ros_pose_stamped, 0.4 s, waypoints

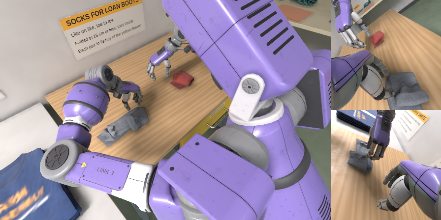R 556 -144 947, 0 0 -100, 52 86 0, 42, tips 15 18 124, 21 75 125, 4 75 125, -12 76 122. L 535 39 907, 0 7 -100, -7 100 7, 38, tips 15 -20 125, 21 -73 125, 4 -73 125, -12 -74 121. Base. Camera 45 300 1477, 49 -44 -75, -70 -71 -3
right_pose: {position: {x: 0.5559, y: -0.1436, z: 0.9468}, orientation: {x: 0.267, y: 0.964, z: 0.002, w: 0.001}}
right_gripper: {position: 0.0420}
right_thumb: {thumb_x: 0.0148, thumb_y: 0.0184, thumb_z: 0.1241}
right_index: {index_x: 0.0211, index_y: 0.0754, index_z: 0.1252}
right_middle: {middle_x: 0.0038, middle_y: 0.0754, middle_z: 0.1254}
right_ring: {ring_x: -0.0122, ring_y: 0.0757, ring_z: 0.1219}
left_pose: {position: {x: 0.5352, y: 0.0393, z: 0.9074}, orientation: {x: 0.034, y: -0.999, z: -0.035, w: 0.001}}
left_gripper: {position: 0.0377}
left_thumb: {thumb_x: 0.0150, thumb_y: -0.0204, thumb_z: 0.1246}
left_index: {index_x: 0.0214, index_y: -0.0728, index_z: 0.1252}
left_middle: {middle_x: 0.0039, middle_y: -0.0734, middle_z: 0.1252}
left_ring: {ring_x: -0.0125, ring_y: -0.0742, ring_z: 0.1212}
base: {forward: 0.0000, left: 0.0000, turn_left: 0.000}

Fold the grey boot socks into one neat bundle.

right_pose: {position: {x: 0.5559, y: -0.1431, z: 0.9468}, orientation: {x: 0.267, y: 0.964, z: 0.002, w: 0.001}}
right_gripper: {position: 0.0422}
right_thumb: {thumb_x: 0.0149, thumb_y: 0.0182, thumb_z: 0.1242}
right_index: {index_x: 0.0211, index_y: 0.0754, index_z: 0.1251}
right_middle: {middle_x: 0.0039, middle_y: 0.0753, middle_z: 0.1253}
right_ring: {ring_x: -0.0121, ring_y: 0.0757, ring_z: 0.1219}
left_pose: {position: {x: 0.5150, y: 0.0806, z: 0.8676}, orientation: {x: -0.069, y: -0.998, z: -0.001, w: 0.001}}
left_gripper: {position: 0.0414}
left_thumb: {thumb_x: 0.0150, thumb_y: -0.0184, thumb_z: 0.1246}
left_index: {index_x: 0.0214, index_y: -0.0748, index_z: 0.1252}
left_middle: {middle_x: 0.0039, middle_y: -0.0754, middle_z: 0.1252}
left_ring: {ring_x: -0.0125, ring_y: -0.0763, ring_z: 0.1212}
